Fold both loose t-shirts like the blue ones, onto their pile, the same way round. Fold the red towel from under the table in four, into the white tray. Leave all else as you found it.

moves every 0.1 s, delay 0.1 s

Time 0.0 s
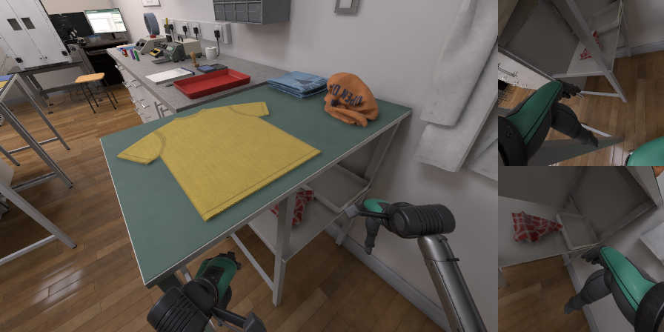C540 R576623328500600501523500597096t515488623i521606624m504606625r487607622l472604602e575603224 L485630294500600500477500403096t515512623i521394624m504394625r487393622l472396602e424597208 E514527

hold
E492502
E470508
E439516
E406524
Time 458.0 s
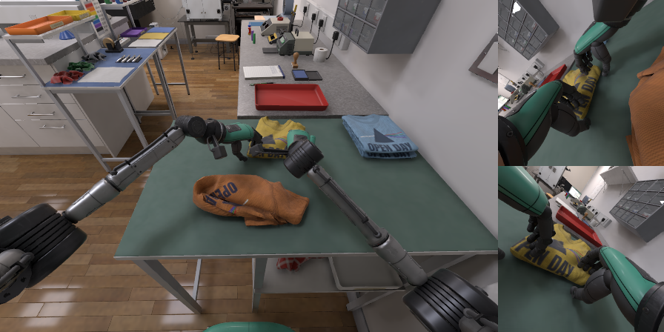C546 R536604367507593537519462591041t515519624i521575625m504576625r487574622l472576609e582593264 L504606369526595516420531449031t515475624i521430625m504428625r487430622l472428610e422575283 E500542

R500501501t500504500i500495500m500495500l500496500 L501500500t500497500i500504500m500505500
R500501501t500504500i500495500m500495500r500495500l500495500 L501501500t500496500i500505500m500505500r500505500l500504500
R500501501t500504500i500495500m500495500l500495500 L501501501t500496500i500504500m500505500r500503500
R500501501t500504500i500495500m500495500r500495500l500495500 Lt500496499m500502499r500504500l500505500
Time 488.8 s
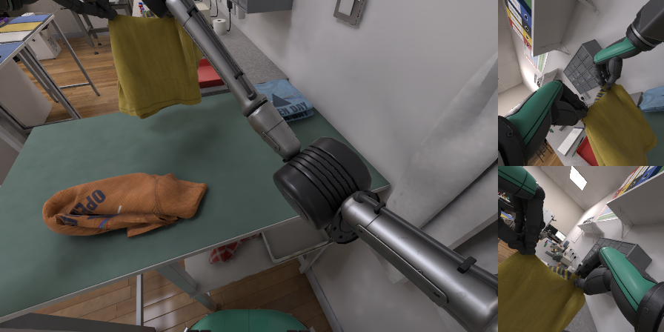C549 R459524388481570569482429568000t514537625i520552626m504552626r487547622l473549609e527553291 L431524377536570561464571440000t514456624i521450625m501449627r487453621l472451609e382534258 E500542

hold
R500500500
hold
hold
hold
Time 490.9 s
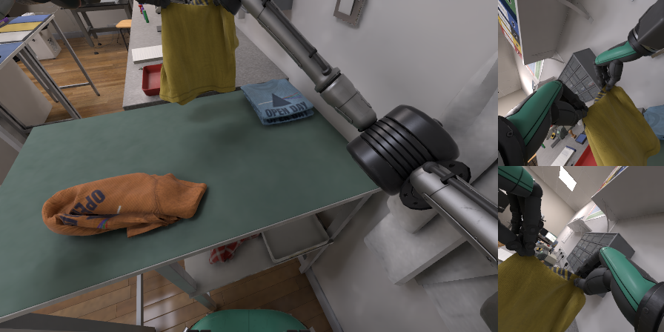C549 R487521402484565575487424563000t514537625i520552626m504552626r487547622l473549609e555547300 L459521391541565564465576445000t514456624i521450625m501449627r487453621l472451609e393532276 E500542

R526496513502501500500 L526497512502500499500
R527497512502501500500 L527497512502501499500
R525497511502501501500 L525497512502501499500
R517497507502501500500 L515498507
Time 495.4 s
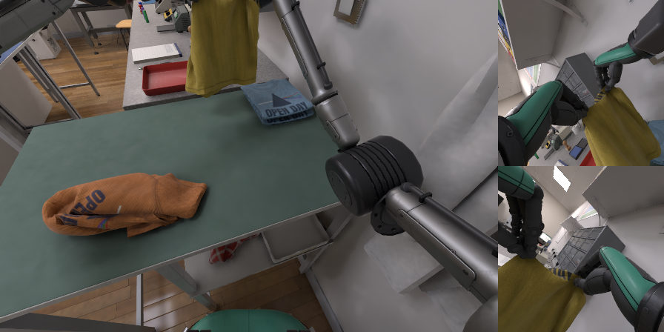C549 R500519408486562577489421561000t514537625i520552626m504552626r487547622l473549609e548557296 L472520397543562565466578448000t514456624i521450625m501449627r487453621l472451609e401532285 E500542

Re491503497
hold
Re495501498
hold
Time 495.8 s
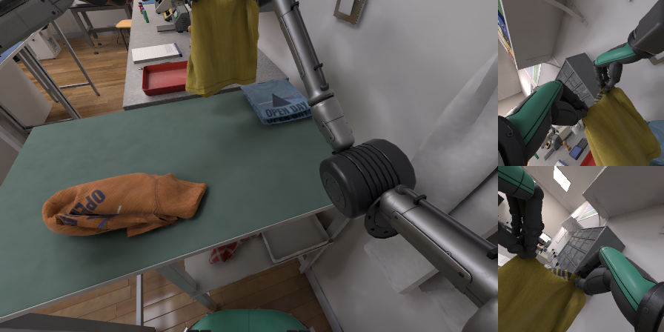C549 R500519408486562577488421561000t514537625i520552626m504552626r487547622l473549609e545557296 L472520397543562565466578448000t514456624i521450625m501449627r487453621l472451609e401532285 E500542

hold
hold
hold
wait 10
R506500506501501500500e506497503 L507500507501500499500
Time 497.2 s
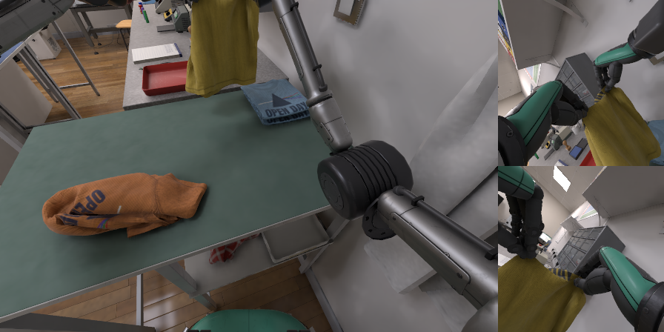C549 R500519408486562577489421561000t514537625i520552626m504552626r487547622l473549609e544557295 L472520397543562565466578448000t514456624i521450625m501449627r487453621l472451609e401532285 E500542

R513500514502503500500e513492506 L513500514502501499500
R517500518502503501500e515489506 L517501518502501499500
R517499517503503501500e513488506 L516500518503500498500
R516499516503503500500e512488505 L515499517503500498500
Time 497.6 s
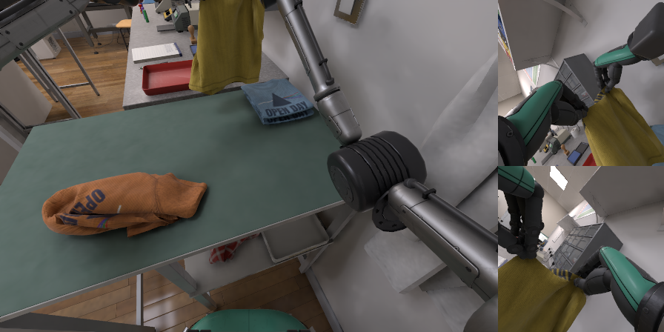C549 R504519413488560579491420559000t514537625i520552626m504552626r487547622l473549609e549554297 L477520402545560566466580450000t514456624i521450625m501449627r487453621l472451609e407533289 E500542

R515500515503503500500e511488505 L514499516
R516499516502504501500e508486505 L515499517502500499500
R517499516502504501500e507486504 L516499517503500498500
R517500515502503500500 L516501516
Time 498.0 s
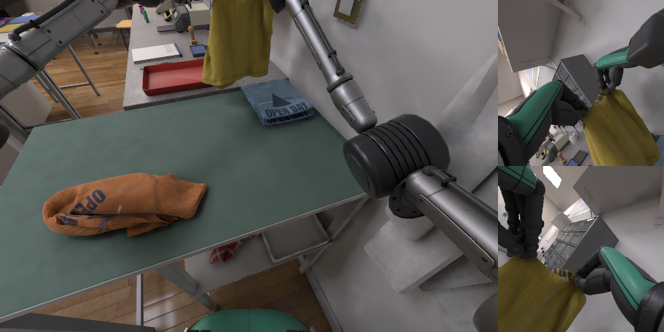C549 R512519421492557582495418556000t514537625i520552626m504552626r487547622l473549609e554547300 L484520411546557568468582453000t514456624i521450625m501449627r487453621l472451609e420536296 E500542

R517500513502502500500 L516501514502500499500
R517500512502501500500 L517501513502500499500
R517501512502501500500 L517501512502500499500
R518501512502502500500 L518500512
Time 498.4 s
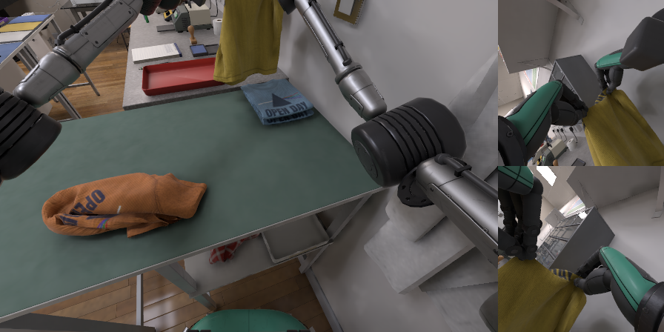C549 R519519427494555584496416555000t514537625i520552626m504552626r487547622l473549609e555544301 L491521417547554569469584455000t514456624i521450625m501449627r487453621l472451609e429537299 E500542

R516501511 L516501512501500499500
R510500506 L510501507
R503499501
L499499500501499500500
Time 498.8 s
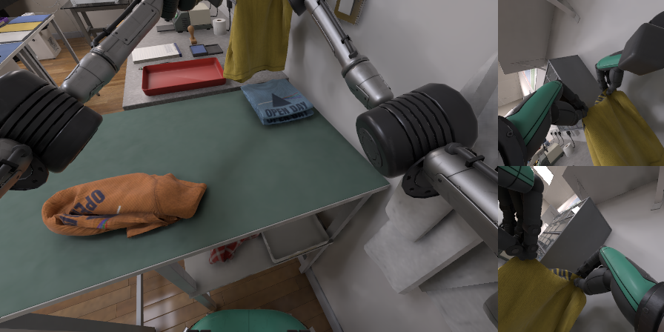C549 R525520431496553584497415553000t514537625i520552626m504552626r487547622l473549609e554540301 L497522422548553570470585456000t514456624i521450625m501449627r487453621l472451609e441537301 E500542

hold
hold
hold
hold
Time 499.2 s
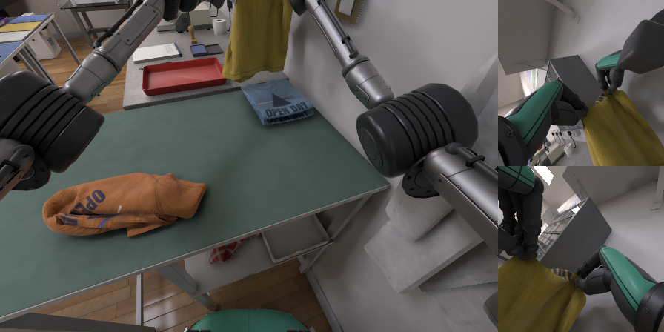C549 R525520431496553585497415553000t514537625i520552626m504552626r487547622l473549609e555540301 L497522422548553570470585457000t514456624i521450625m501449627r487453621l472451609e441537301 E500542

L499499499
R499498500 L497499498
L498499498
hold
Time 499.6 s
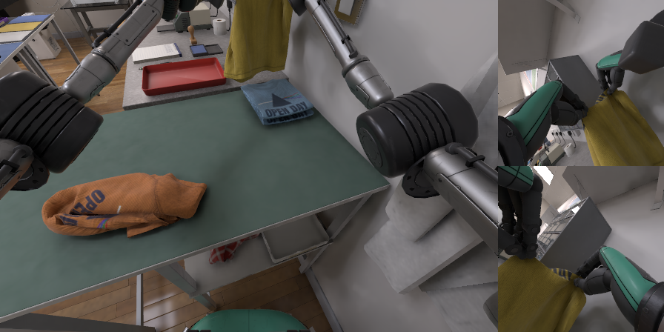C549 R525520432496553584497415553000t514537625i520552626m504552626r487547622l473549609e554540301 L496522422548553570470585457000t514456624i521450625m501449627r487453621l472451609e440537301 E500542

L500499499
hold
hold
hold
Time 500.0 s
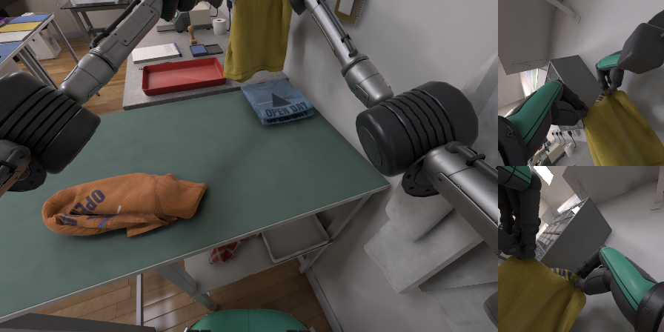C549 R525520432496553585497415553000t514537625i520552626m504552626r487547622l473549609e554540301 L496522421548553570470585457000t514456624i521450625m501449627r487453621l472451609e440537301 E500542

hold
hold
hold
hold
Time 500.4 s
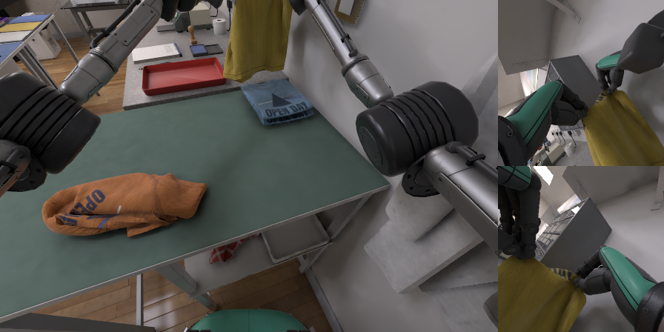C549 R525520432496553585497415553000t514537625i520552626m504552626r487547622l473549609e554540301 L496522421548553570470585457000t514456624i521450625m501449627r487453621l472451609e440537301 E500542

hold
hold
hold
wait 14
R501510499 L500509500499500501500
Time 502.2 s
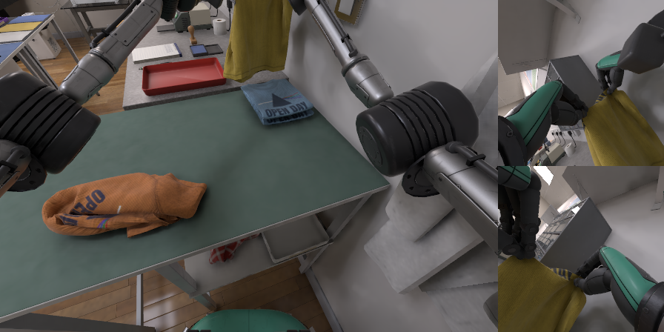C549 R525520432496553585497415553000t514537625i520552626m504552626r487547622l473549609e554540301 L496522421548553570470585457000t514456624i521450625m501449627r487453621l472451609e440537301 E500542

R501520499 L500518500
R500525500 L501523500
R500523500499501500500 L501520500499501500500
R500514499 L500512499
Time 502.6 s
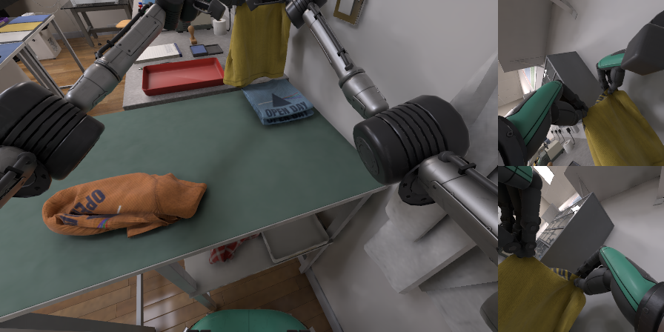C549 R525528432496554584497416554000t514537625i520552626m504552626r487547622l473549609e554546300 L496530421547554570470584455000t514456624i521450625m501449627r487453621l472451609e440542300 E500542

R500504499500500500500 L500503499
hold
R500499499
hold
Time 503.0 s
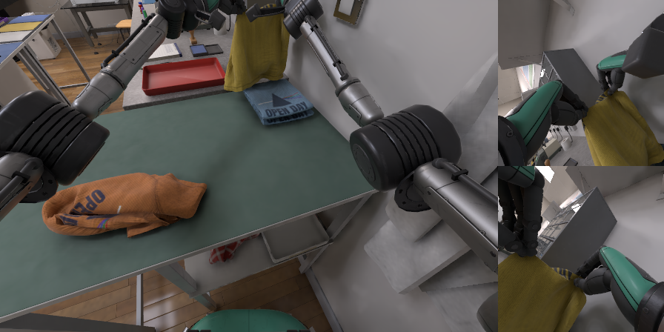C549 R525531432496554584498416554000t514537625i520552626m504552626r487547622l473549609e554547300 L497532421548554569469584455000t514456624i521450625m501449627r487453621l472451609e440543300 E500542

B497500500
B487498500
B476495500
B470494500
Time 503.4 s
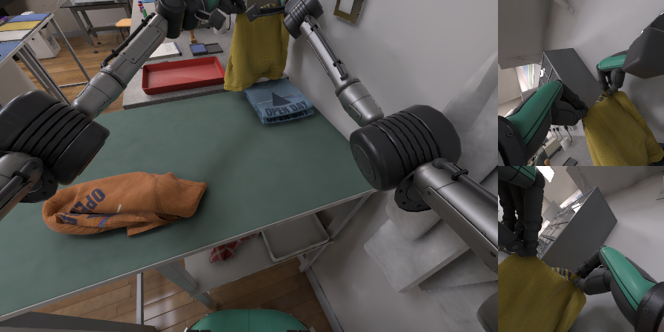C550 R525532431496555584498416555000t514537625i520552626m504552626r487547622l473549609e555547297 L496533421548555568469584454000t514456624i521450625m501449627r487453621l472451609e441542297 E500542

B476496500
hold
hold
hold
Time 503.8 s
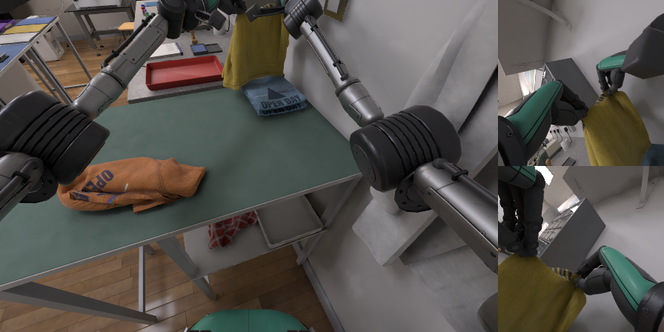C549 R525529432496553585498415553000t514537625i520552626m504552626r487547622l473549609e554547303 L497530422548554569469584456000t514456624i521450625m501449627r487453621l472451609e440543303 E500542

hold
hold
L502493492501500501500
hold
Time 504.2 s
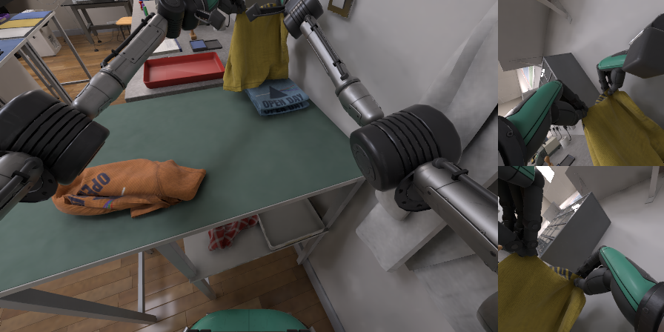C549 R525531431496554584498416554000t514537625i520552626m504552626r487547622l473549609e554547299 L496532421548555569469584455000t514456624i521450625m501449627r487453621l472451609e440542300 E500542

hold
hold
hold
hold
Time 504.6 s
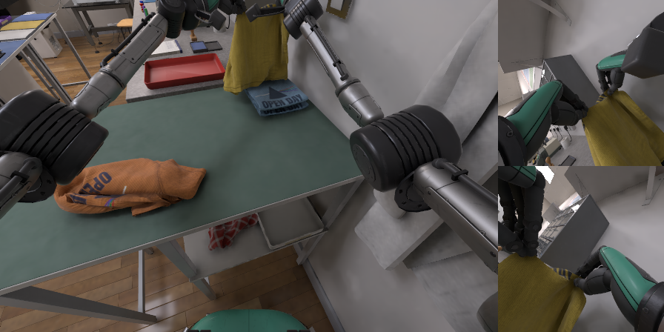C549 R525531431496554584498416554000t514537625i520552626m504552626r487547622l473549609e554547300 L496532421547555569469584455000t514456624i521450625m501449627r487453621l472451609e440542300 E500542

hold
hold
hold
hold
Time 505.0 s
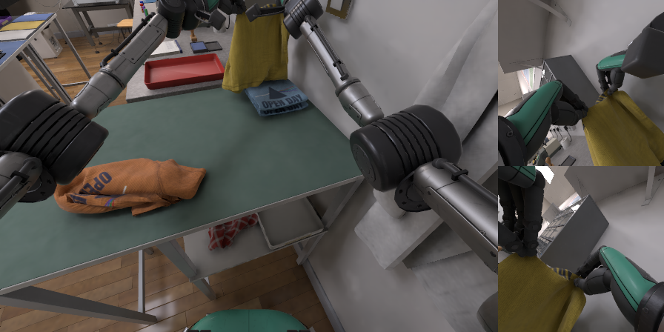C549 R525530431496554584498416554000t514537625i520552626m504552626r487547622l473549609e554547300 L496531421547555569469584455000t514456624i521450625m501449627r487453621l472451609e440543301 E500542

hold
hold
hold
hold
